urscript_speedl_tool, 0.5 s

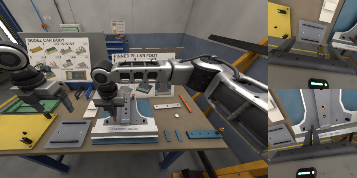R -92 341 244, 0 100 0, 100 0 2, 5. L -310 283 225, 0 100 0, 100 0 0, 110. Base. Head 0 39. Camera 450, 0 63 78, 100 0 0

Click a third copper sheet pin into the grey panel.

speedl(in_tool([0.001, -0.001, 0.038, 0.00, 0.00, 0.00]), a=5) # right
rq_move(254) # right
speedl(in_tool([0.000, 0.000, 0.000, 0.00, 0.00, 0.00]), a=5) # left
rq_move(0) # left
set_base([0.000, 0.000, 0.000])
set_head([0.00, 0.00])
